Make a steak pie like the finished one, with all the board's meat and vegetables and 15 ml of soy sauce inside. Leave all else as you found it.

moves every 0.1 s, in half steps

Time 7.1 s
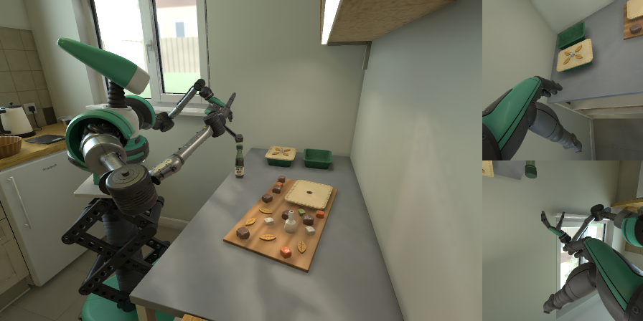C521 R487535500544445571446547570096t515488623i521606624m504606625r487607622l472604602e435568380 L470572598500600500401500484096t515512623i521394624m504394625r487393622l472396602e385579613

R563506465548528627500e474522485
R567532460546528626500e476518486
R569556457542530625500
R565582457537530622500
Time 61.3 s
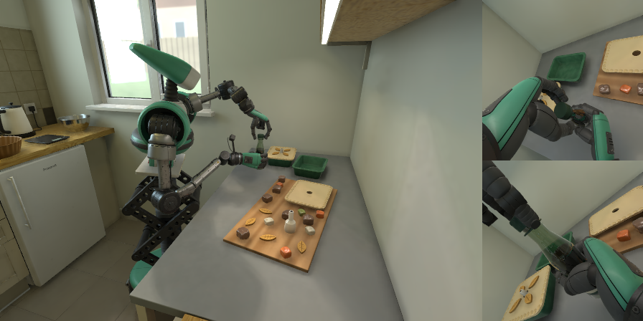C521 R530608544562517577578500437000t515541621i521552623m504548622r488551622l473561608e423628468 L524579535500600500404500471039t515480624i524427626m506426625r490460563l478460558e481532612

Lr500500502
L500498500500510500500r500500502
L499498502500540500500r500500502l501500501
L500500504500570500500
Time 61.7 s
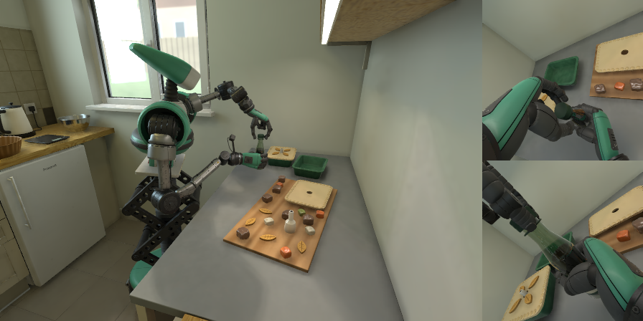C521 R530608543562517577578500437000t515541621i521552623m504548622r488551622l473561608e423628468 L524579535500600500400500491039t515480624i524427626m506426625r490460565l479461559e480533615

L501500507498592499500e475526575
L502498505497602501500
L501498503497606501500
L500500500498608499500
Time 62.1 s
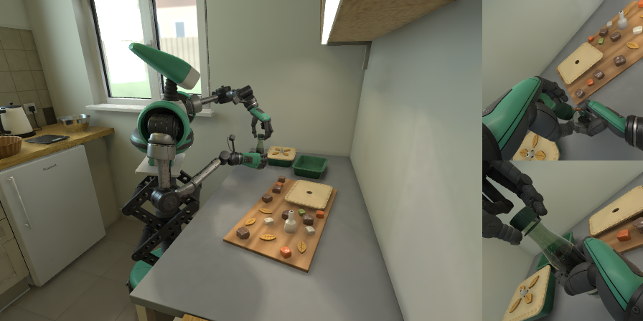C521 R530608544562517577578500437000t515541621i521552623m504548622r488551622l473561608e423628468 L524579536499600501422499562039t515480624i524427626m506426625r490460566l479461559e476541629

L500498500498606499500
Rt500516494i499492497 L502498501497602501500
L500500500497604501500
L500500500498606499500e529530452
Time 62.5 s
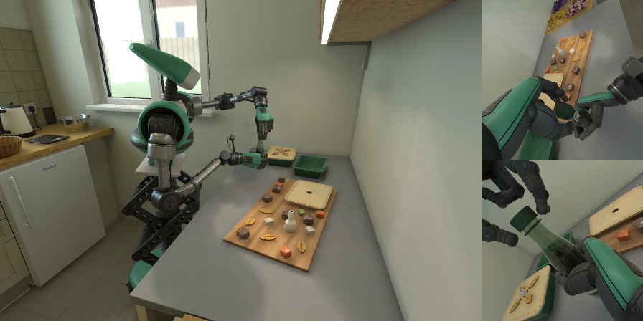C521 R530608544562517577578500437000t515541621i521552623m504548622r488551622l473561608e423628468 L524579537500600501489499599039t515480624i524427626m506426625r490460566l479461559e478551628

L500500500498608499500
L500498500498606499500
L498500499500594500500
L498500499500574500500e520488429
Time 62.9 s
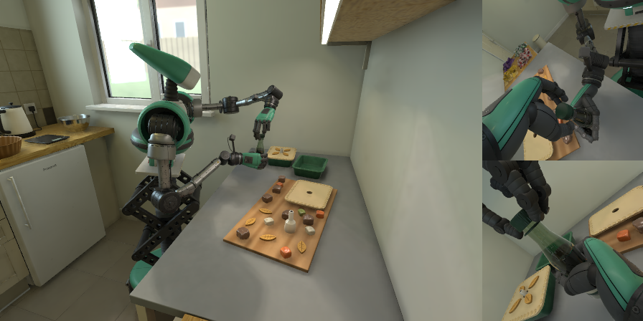C521 R530608544562517577578500437000t515541621i521552623m504548622r488551622l473561608e423628468 L524579536499600499558501581039t515480624i524427626m506426625r490460566l479461559e485554612

L498498499501540498500
L499498502501514498500
hold
hold
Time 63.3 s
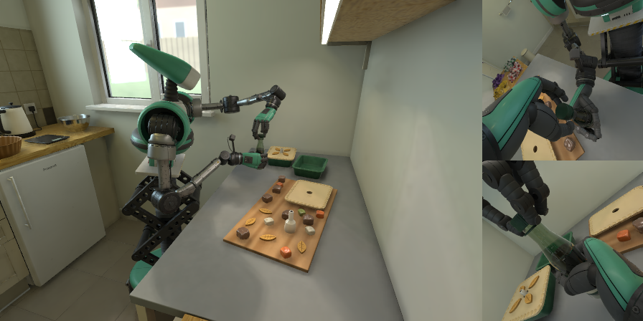C521 R530608544562517577578500437000t515541621i521552623m504548622r488551622l473561608e423628468 L524579537500600499568501574039t515480624i524427626m506426625r490460566l479461559e486553607

L501500498
Lt500497500i500504500m500502500
L501500498t500495500i500506500m500504500
Rt500515495l502496499 Li500506500m500504500
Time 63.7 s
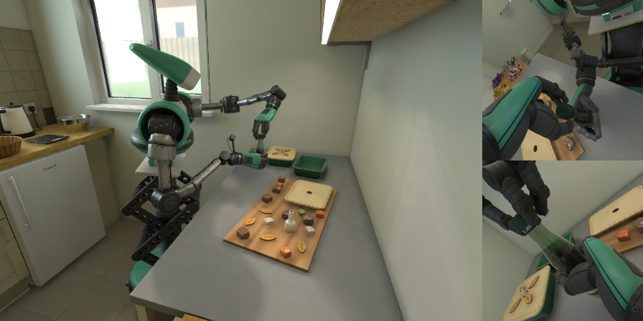C521 R530608544562517577578500437000t515541621i521552623m504548622r488551622l473561608e423628468 L524579536500600500567500574032t515477624i524431626m506429625r490460566l479461559e486553607

L500498500t500496500i500506500m500504500
Lt500496500i500506500m500504500
Lt500496500i500501499m500504500
Lt500501500m500504500
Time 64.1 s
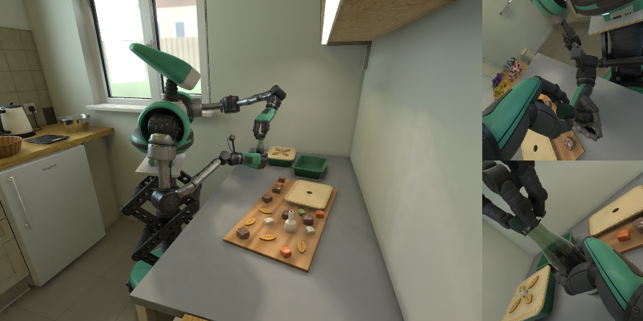C521 R530608544562518577578500437000t515540622i521552623m504548622r488551622l473560608e423628468 L524579536500600500567500574026t515474625i524434626m506433625r490460566l479461559e486553606

Li499500499m500504500
Lt500494499i499504500m500501500
Lt501481495i499509498m500507497r500500498l500500498
Lt502475493i498512497m500509496r500500497
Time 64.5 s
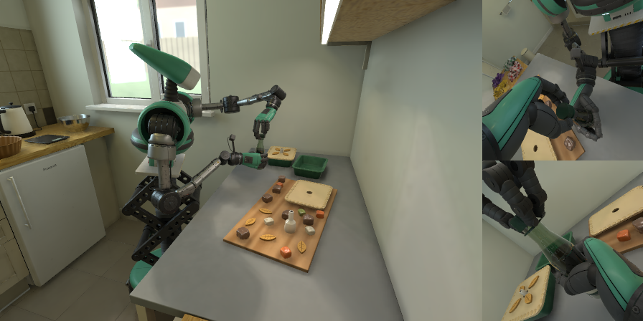C521 R530608544562517577578500437000t515540622i521552623m504548622r488551622l473560608e423628468 L524579536500600500567500574023t515473624i524434626m506435625r490460565l479460558e486553606

Li498512496m499510495l500500497
L500500500500494500500t502477493i498513496m499511496r500500497
L500500500500466500500r500500497l501499498
L499498502500434500500t503476492i498513496m500511496l501499498
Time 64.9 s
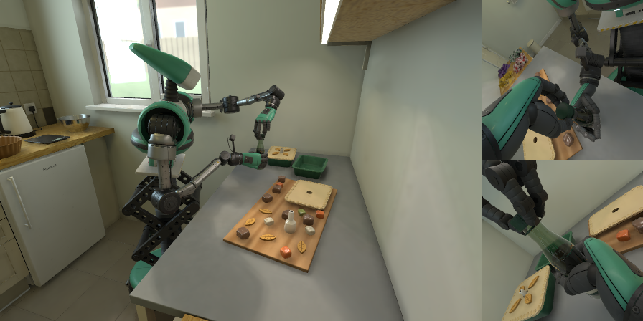C521 R530608543562517577578500437000t515540622i521552623m504548622r488551622l473560608e423628468 L525579536500600500553500585022t514472624i524435625m506435625r490460561l479460556e485553609

L498498504500412500500t503475492i498514496r500500497l501499498
Rt500516494l500497499 L497498501500400500500t504473491m500512495l500500498e466488586
L497498501500394500500t504470489i498516495m500514494r500499497l500500498
L497498501500392500500t505469487i497517494l500500498
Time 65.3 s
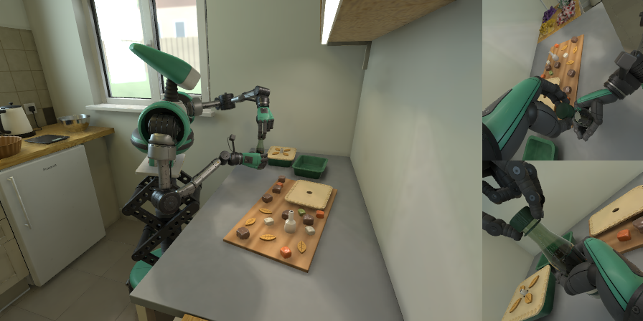C521 R530608544562517577578500438000t515540621i521552623m504548622r488551622l472560608e423628468 L524579537500600501481499598022t514472624i525435625m506435625r491459558l479459553e479551626

L498498499500394500500
L498500499500398500500t505469488r499499498l500499498
L498500499500396500500m499515493e492444494
L498500499499394502500
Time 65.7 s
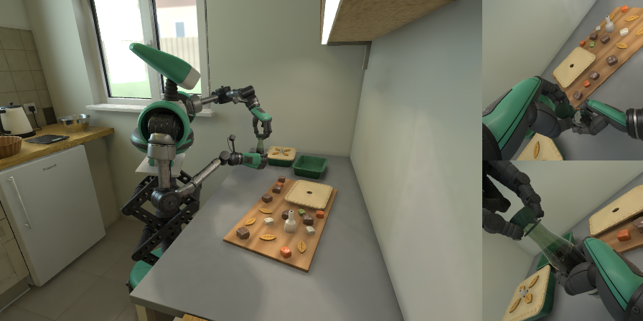C521 R530608544562517577578500437000t515540621i521552623m504548622r488551622l472560608e423628468 L524578537500600500417500556022t514472624i524435625m506435625r490458556l478459551e475541631

L498498499500392500500
L500502500502392501500r500499500e521454432
Ri500493498 L503500499503402499500
L500498500503420499500
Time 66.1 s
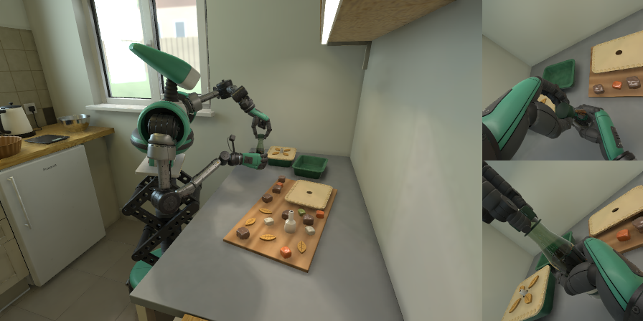C521 R530608544562517577578500437000t515540621i521553623m504548622r488551622l472560608e423628468 L525578536500600500401500485022t515472624i524435625m506436624r490458556l478458551e478532618

L498494499502452501500
L497492501502480501500
L499488502
L499486502m499514495
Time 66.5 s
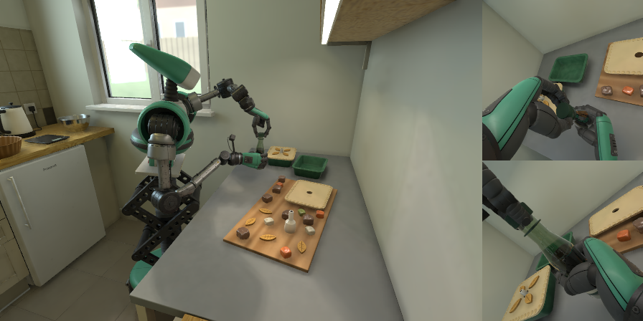C521 R530608544562517577578500437000t515540621i521553624m504548622r488551622l472560608e423628468 L524577537500600500404500471022t515472624i524435625m506436624r490458556l478458551e480530613

L498484499
L498484499
hold
hold
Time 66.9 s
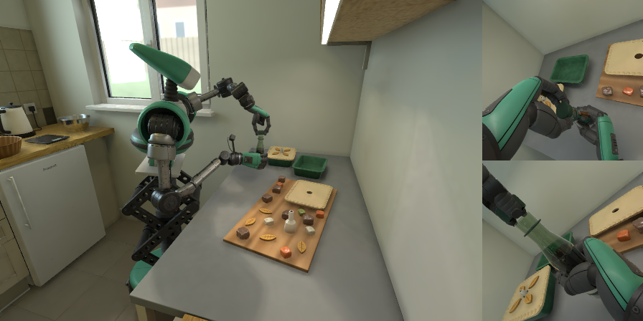C521 R530608544562517577578500437000t515540621i521553624m504548622r488551622l472560608e423628468 L524574537500600500404500471022t516472624i524435625m505436625r490458556l478458551e479529612

hold
Re513498487
Re538492461
Re558482442
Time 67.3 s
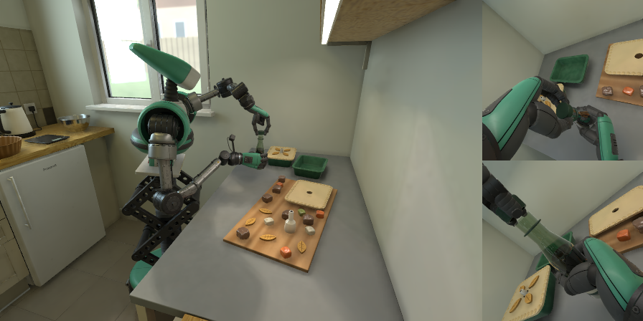C521 R530608544562517577578500437000t515540621i521553624m504548622r488551622l472560608e426627464 L524574537500600500404500471021t516472624i524435625m505436625r490458556l478458551e480529612

Re567476440
R501500498e567470442
Re567466447
Re566462453 L500498500t502469488i498518493
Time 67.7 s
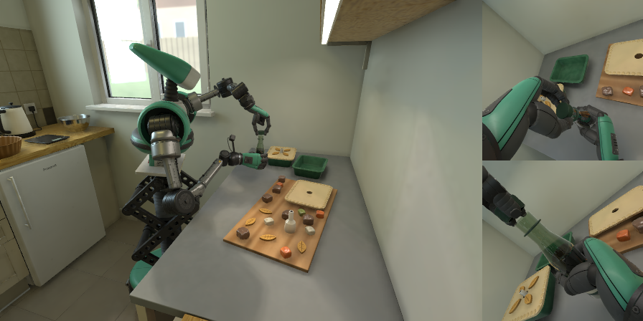C521 R530608544562517577578500437000t515540621i521553624m504548622r488551622l473560608e440621452 L524574537500600500404500471021t516472624i524435625m505436625r490458556l478458551e479529612

R499500497e553466466
Re529482483
hold
hold
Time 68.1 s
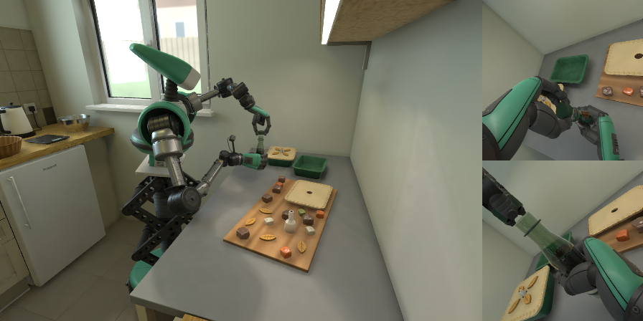C521 R530608544562517577578500437000t515540621i521553624m504548622r488551622l472560608e447617447 L524574536500600500404500471021t514472624i525436625m505436625r490458556l478458551e480529612

hold
R503498499497500501500 L499496502
R523498494490498502500 L501478503
R547498486483496503500 L501458507e491482504
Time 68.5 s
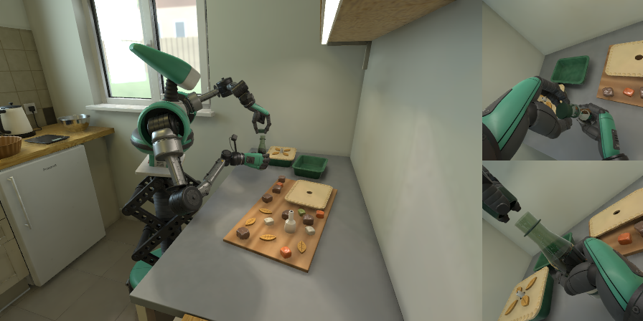C521 R533608543561521577579498438000t515540621i521553624m504548622r488551622l473560608e449616447 L524571537500600500404500471021t514472624i525436625m505436625r490458556l478458551e479529612

R570498477475492505500 L507448522e486478515
R585496474469490509500 L514448539t505469488i496517494e482482527
R592496473465492511500 L520462562e479494545
R591496475463492511500 L526476581e476506560
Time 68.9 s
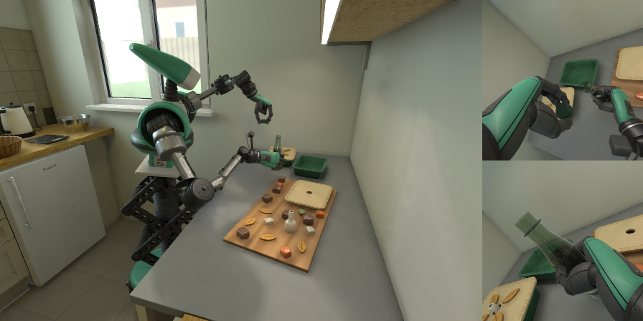C521 R552609537554541573583490445000t515540621i521553624m504548622r488551622l473560608e461608444 L528562547500600500404500471021t515472624i524436625m505436625r490458556l478458551e476525618

R591498475463492511500 L529486589e475512563
R590504474463492511500 L530494591e473518562
R590506472463490511500t501516494i499491496l501497500 L529494589e471516557
R591510475463490511500 L529496589e469514552
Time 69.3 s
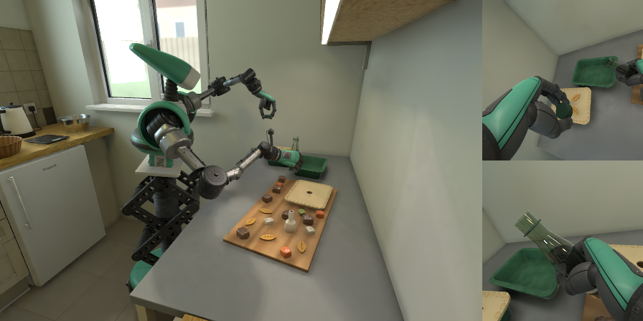C521 R571612532545563563588483455000t515540621i521552623m504548622r488551622l473560608e474597445 L535560567500600500404500471021t515472624i524435625m505436625r490458556l478458551e470529631

R591508475464492509500 L527494583
R587514475465494507500i499493498l501496499 L523494574
R570512477466496505500e542460537 L518494556
R548514480468498506500 L511496539
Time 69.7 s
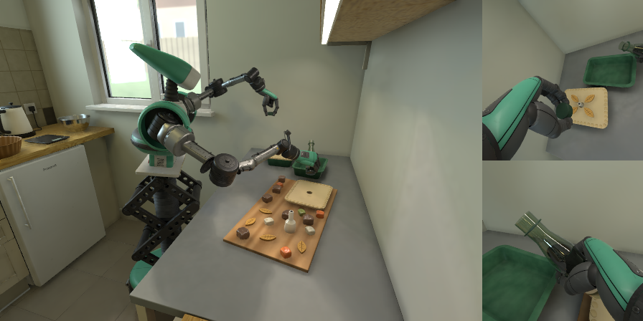C521 R588616526538579547591477465000t515540621i520553624m504548622r488551622l473560608e484588452 L540559582500600500404500471021t515472624i524435625m505436625r490458556l478458551e465531639

R523516480473500504500 L505496521
R507520481476502503500i500491496 L500498504
R500516482476502503500
R497514485478500504500
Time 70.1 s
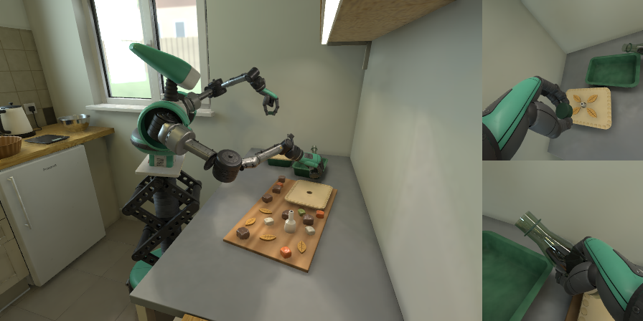C521 R590621522536588532591474469000t515540621i521552623m504548622r488551622l473560608e487585456 L540559583500600500404500471021t515472624i524435625m505436625r490458556l478458551e464532641

R496512487480500503500t503524489i499489495r500499500l500501501
R496508489483500503500
R497504492485500503500
R496504494487500503500
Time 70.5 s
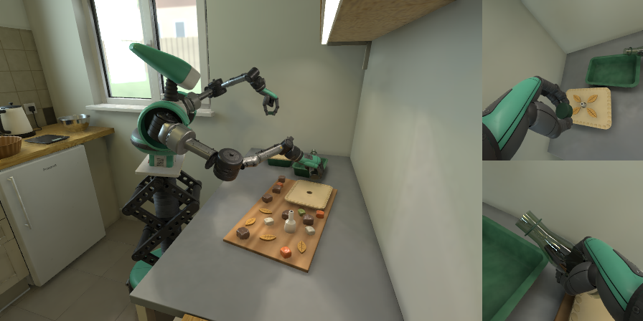C521 R590623519534592521592473472000t515541621i520552622m504548622r488550622l472562609e488584457 L540559583500600500404500471021t515472624i524435625m505436625r490458556l478458551e464532640

R498502495490500502500
R498502495490500502500
R498500495490500502500
R496502494490500502500
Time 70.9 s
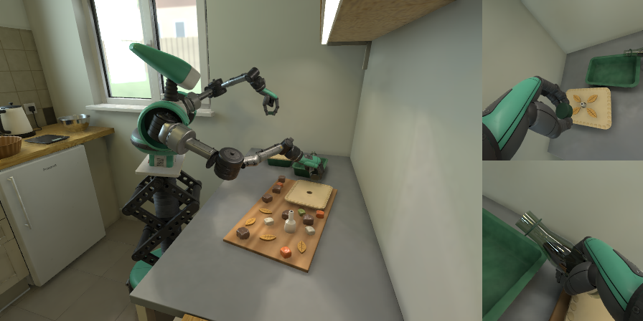C521 R589624518533593514592472474000t515541621i519552622m504548622r488550622l472562609e488584458 L540559583500600500404500471021t515472624i524435625m505436625r490458556l478458551e464532640

R496502494490502502500
R498500495492502503500
R499498497495500502500
hold
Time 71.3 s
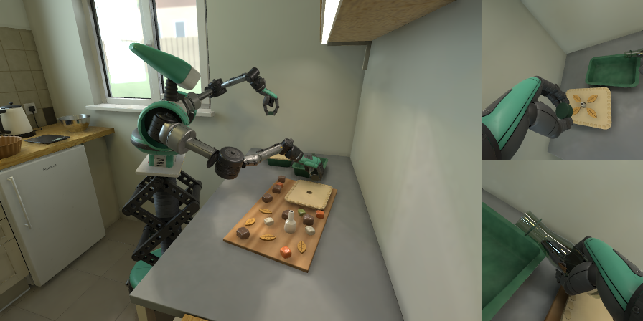C521 R589625517532594509593471475000t515541621i519552622m504548622r488550622l472562609e489583458 L540559583500600500404500471021t515472624i524435625m505436625r490458556l478458551e464532640

hold
Li497519493
hold
hold
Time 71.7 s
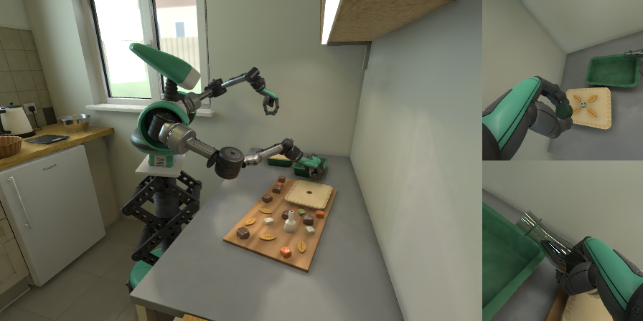C521 R589625517532594509593471475000t515541621i519552622m504548622r488550622l472562609e489583459 L540559583500600500404500471021t515472624i523435625m505436625r490458556l478458551e464532640

R497494501
hold
R498494499
hold
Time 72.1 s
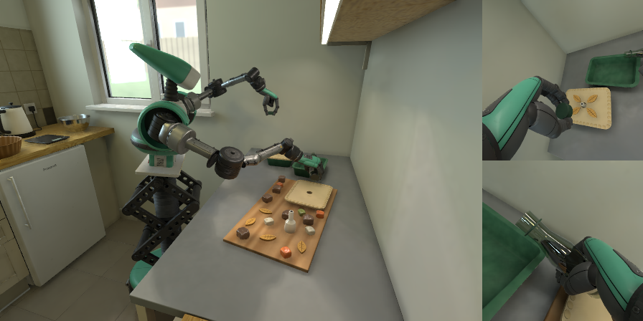C521 R589625517532594509593471475000t515541621i519552622m504548622r488550622l472562609e489583458 L540559583500600500404500471021t515472624i523435625m505436625r490458556l478458551e464532640

hold
hold
hold
hold
